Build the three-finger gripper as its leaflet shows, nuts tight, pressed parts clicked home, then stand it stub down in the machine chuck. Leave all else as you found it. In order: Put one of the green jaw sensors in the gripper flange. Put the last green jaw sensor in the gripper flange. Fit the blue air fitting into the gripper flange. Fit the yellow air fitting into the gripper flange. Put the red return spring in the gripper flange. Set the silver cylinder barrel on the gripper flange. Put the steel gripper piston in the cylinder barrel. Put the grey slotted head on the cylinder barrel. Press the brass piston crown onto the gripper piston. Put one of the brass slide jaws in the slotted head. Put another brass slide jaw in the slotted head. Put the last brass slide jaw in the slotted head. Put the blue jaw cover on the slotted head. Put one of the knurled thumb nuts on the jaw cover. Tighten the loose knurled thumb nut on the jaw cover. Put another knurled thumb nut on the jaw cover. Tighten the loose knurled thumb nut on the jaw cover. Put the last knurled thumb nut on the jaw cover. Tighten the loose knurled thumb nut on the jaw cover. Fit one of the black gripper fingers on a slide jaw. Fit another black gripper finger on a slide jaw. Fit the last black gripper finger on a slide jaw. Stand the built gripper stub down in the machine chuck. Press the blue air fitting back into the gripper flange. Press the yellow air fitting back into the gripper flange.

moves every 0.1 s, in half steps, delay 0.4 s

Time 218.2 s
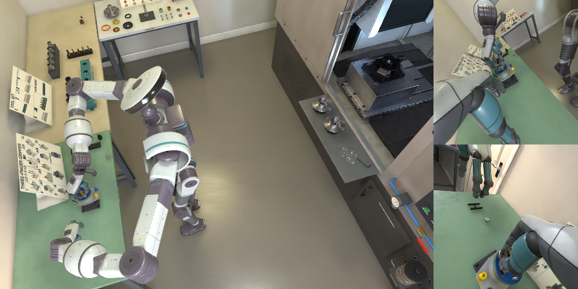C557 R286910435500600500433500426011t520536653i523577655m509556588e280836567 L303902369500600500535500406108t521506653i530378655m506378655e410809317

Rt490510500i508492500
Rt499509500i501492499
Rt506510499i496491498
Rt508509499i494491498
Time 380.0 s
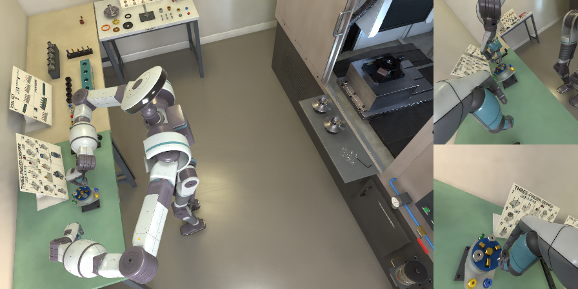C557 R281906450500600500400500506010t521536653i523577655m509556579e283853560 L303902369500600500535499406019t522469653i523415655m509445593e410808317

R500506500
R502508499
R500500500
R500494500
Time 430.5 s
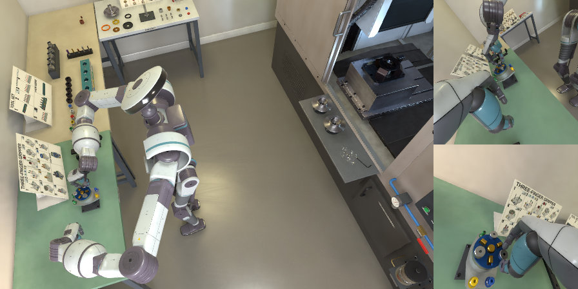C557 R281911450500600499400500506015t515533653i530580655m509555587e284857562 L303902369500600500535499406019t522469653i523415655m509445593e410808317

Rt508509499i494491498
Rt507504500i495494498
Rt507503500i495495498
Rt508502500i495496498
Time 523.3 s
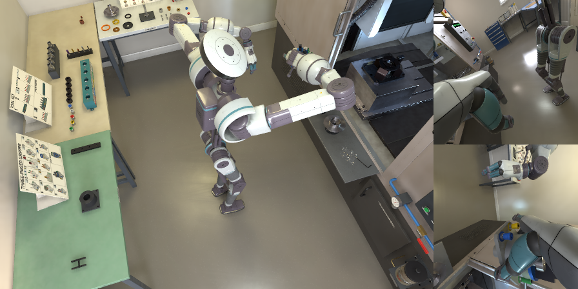C557 R613857630569566531449514585112t523514656i538678619m502616653e624775491 L536901662500600501456499590019t522469653i523415655m509445593e419821688

B500500489
B500500492
hold
hold
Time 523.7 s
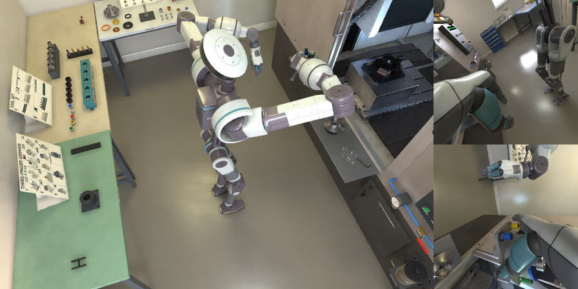C557 R620857621571566526455514588112t523514656i538678619m502616653e621775482 L545901659500600501463499593019t522469653i523415655m509445593e431821692

hold
B501500500
B507500500
B518500499
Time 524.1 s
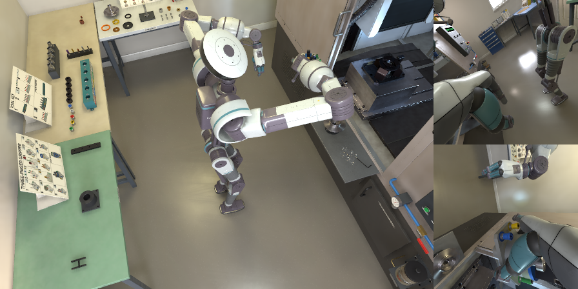C557 R622857618571566524457514589112t523514656i538678619m502616653e620775479 L548901658500600501465499594019t522469653i523415655m509445593e435821694

B530500499
B541500499
B550500500
B558500500
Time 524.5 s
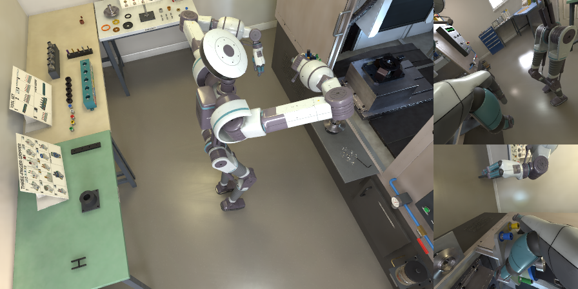C557 R622857618571566524457514589112t523514656i538678619m502616653e621775479 L548901658501600501465500594019t522469653i523415655m509445593e435821694

B563500500
B566500499
B568501499
B568501499
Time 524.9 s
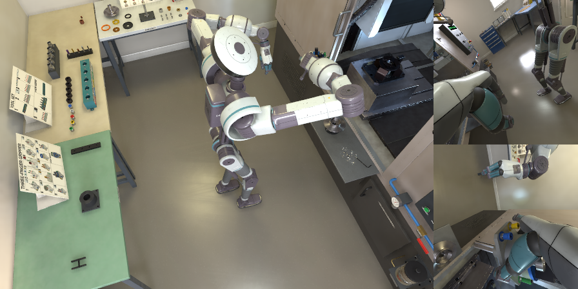C557 R637857622572566524458514589112t523514656i538678619m502616653e636775484 L564901662501600501465499594019t522469653i523415655m509445593e451822698

B565500499
B561500499
B554500500
B546500500
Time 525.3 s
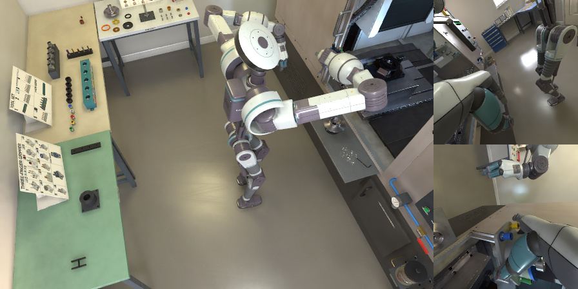C557 R664857630571566523458514590112t523514656i538678619m502616653e662775491 L591901670500600501465499594019t522469653i523415655m509445593e478821707

B536500500
B526500500
B515500500
hold
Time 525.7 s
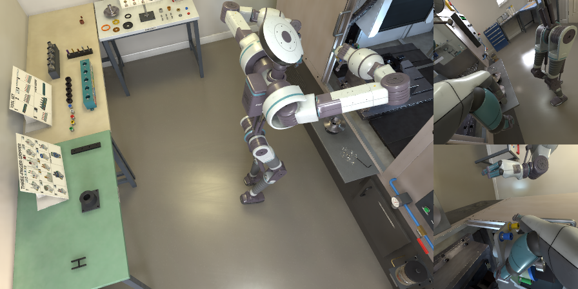C557 R691858638571566523458514590112t523514656i538678619m502616653e687775499 L617901678500600501465499594019t522469653i523415655m509445593e503821714

hold
hold
hold
hold
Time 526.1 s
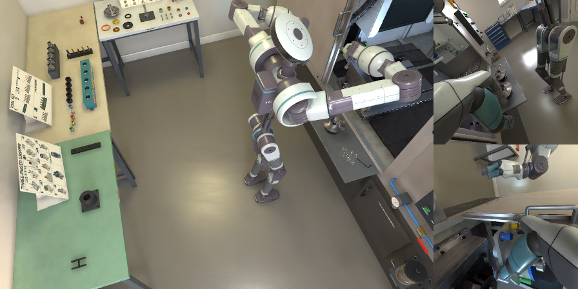C557 R702858641571566523458514590112t523514656i538678619m502616653e698775502 L629901682500600500465499594019t522469653i523415655m509445593e515821718

hold
hold
hold
hold
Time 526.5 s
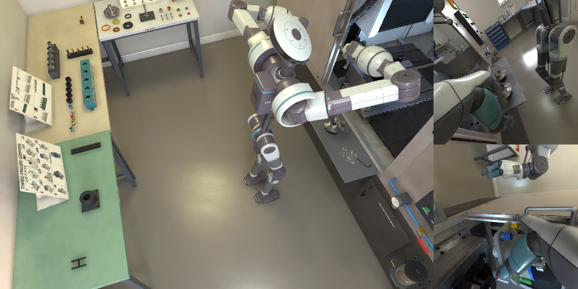C557 R700857641572566523458514590112t523514656i538678619m502616653e698775502 L627900681501600501465500594019t522469653i523415655m509445593e514821718

hold
R506486500
R523486504
R542488507
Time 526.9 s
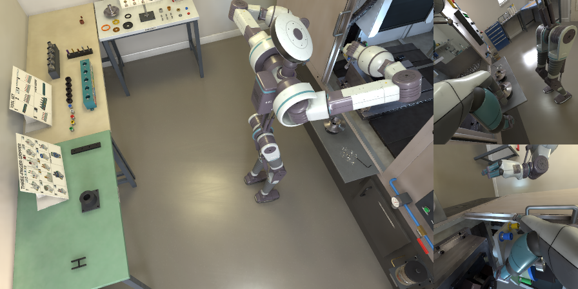C557 R702857641571566523458514590112t523514656i538678619m502616653e699775502 L628901681500600501466499594019t522469653i523415655m509445593e515821718

R549492508498500501500
R553492509
R554488511e494486513
R553490509501500502500e493484516
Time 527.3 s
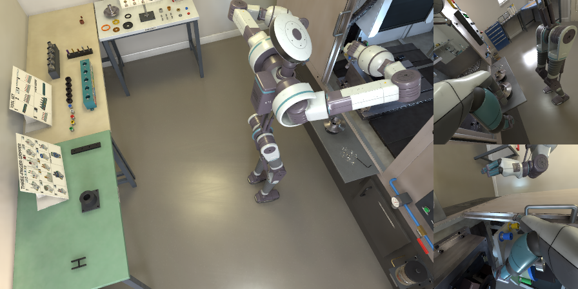C557 R704857642572566523458514590112t523515656i538678619m502616653e698775502 L628901681500600501465500594019t522469653i523415655m509445593e515821718

R553488509e494484517
R554488511501500502500e493484520
R554490511e492486523
R553490509500500500500e493486525
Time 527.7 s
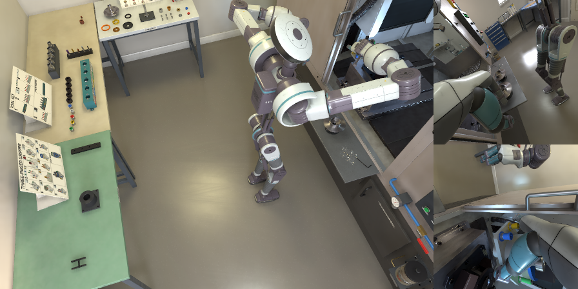C557 R716857644572566522458516589112t523514656i538678619m502616653e698773504 L628901681500600501465499594019t522469653i523415655m509445593e515822718

R553488509500500500500e493488526
R551492510e494490528
R554486511500502500500e494492528
R555486508e497500525
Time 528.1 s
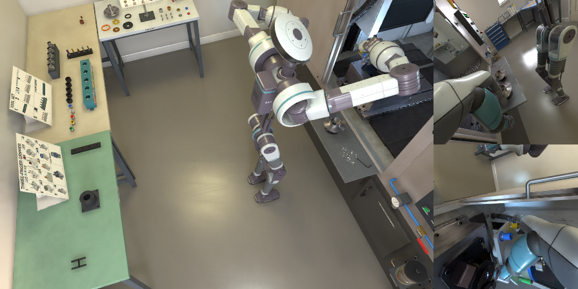C557 R729858647571567521458516589112t523515656i538678619m502616653e697770509 L628901681500600501465499594019t522469653i523415655m509445593e515822718

R553490509501500502500e506516519
R553490509501500502500e512530514
R553492509e515540511
R555490508500500500500e515544511
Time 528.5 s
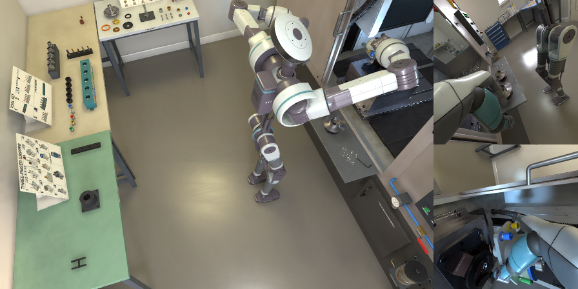C557 R741858649571567520458517589112t523514656i538678619m502616653e695769514 L628901681500600501465499594019t522469653i523415655m509445593e515821718

R553488509e515546516
R549500508500500500500e513550516
R543510506e512548519
R532518504e509540516
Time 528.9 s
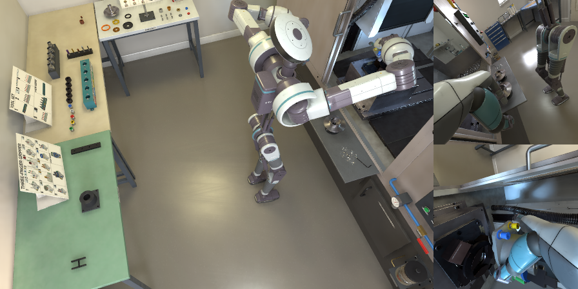C557 R754859652570569519458518589114t523514656i538678619m502618653e698775518 L628901681500600501465499594019t522469653i524414655m509445593e515822718

R516520502e507526512
R502518499
R493508499t498511499
R490496497
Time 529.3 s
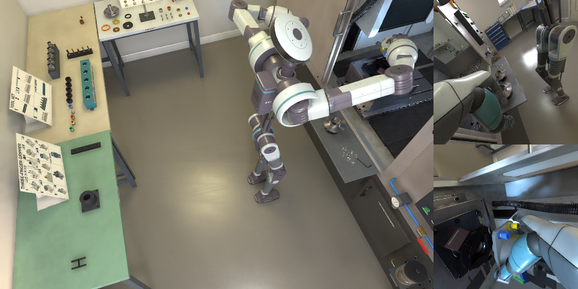C557 R766861654570569518458519589114t523514655i538678619m502618653e700786521 L628901681500600501465499594019t522469653i524414655m509445593e515821718

hold
Rt492512499
Rt489512498i500499501
R497496499499500498500t490512498i500498502
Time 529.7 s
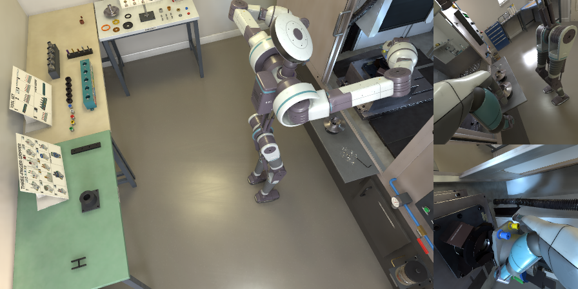C557 R769867655570569518458519589114t524514655i538678619m502618653e701791523 L628901681500600501465499594019t522469653i524414655m509445593e515822718

Rt491513498i500497503
Rt491513498i501498503
Rt489514497
Rt488515496
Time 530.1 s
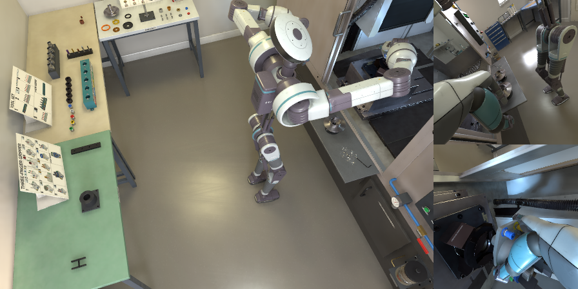C557 R769868655570569518458519589111t526517655i537678618m502618653e701791523 L628901681500600501465500594019t522469653i524414655m509445593e515822718

Ri500499501
Rt491516496
Rt493516496i498500500
Rt495515496i498500499
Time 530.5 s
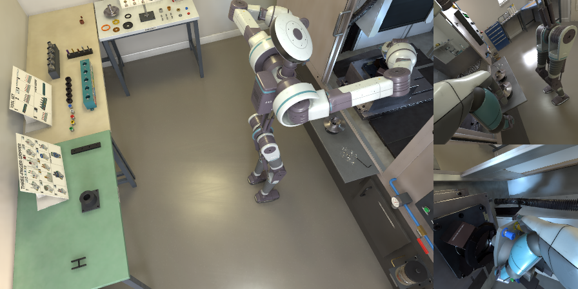C557 R769869655571568518458520589110t523517654i538677620m502618653e701792524 L628901681500600501465500594019t522469653i524414655m509445593e515822718

Rt497515497i497501499
Rt498515497
Rt498514498i501501499
Rt497514498i503499501
